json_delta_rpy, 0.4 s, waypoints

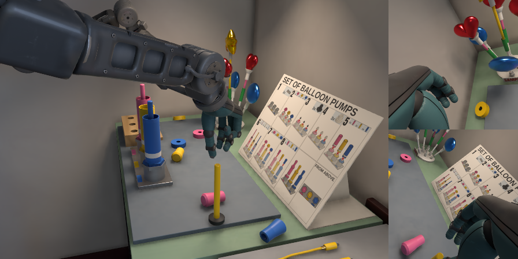R 506 -287 965, -1 2 -100, 77 64 0, 27, tips 14 26 124, 24 67 125, 6 68 125, -10 41 66. L 477 351 1014, 0 -1 -100, -81 -58 1, 56, tips 15 -11 125, 23 -82 126, 6 -83 125, -10 -40 66. Base. Camera 280 -912 1285, 25 89 -38, 96 -27 -1

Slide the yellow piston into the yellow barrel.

{"right": {"position": {"x": 0.2, "y": -0.1, "z": -50.0}, "rotation": {"roll": -1.0, "pitch": -0.8, "yaw": -0.5}, "grip": 0.29, "thumb": {"thumb_x": 0.0, "thumb_y": 0.1, "thumb_z": 0.0}, "index": {"index_x": -0.1, "index_y": 0.8, "index_z": 0.0}, "middle": {"middle_x": 0.0, "middle_y": -0.1, "middle_z": 0.0}, "ring": {"ring_x": 0.0, "ring_y": 0.4, "ring_z": -0.4}}, "left": {"position": {"x": 0.0, "y": 0.0, "z": 0.1}, "thumb": {"thumb_x": -0.1, "thumb_y": -0.1, "thumb_z": 0.0}, "index": {"index_x": 0.0, "index_y": 0.2, "index_z": 0.0}, "middle": {"middle_x": 0.0, "middle_y": -0.4, "middle_z": 0.0}, "ring": {"ring_x": 0.0, "ring_y": 0.0, "ring_z": -0.5}}, "base": {"forward": 0.1, "left": 0.0, "turn_left": 0.0}}
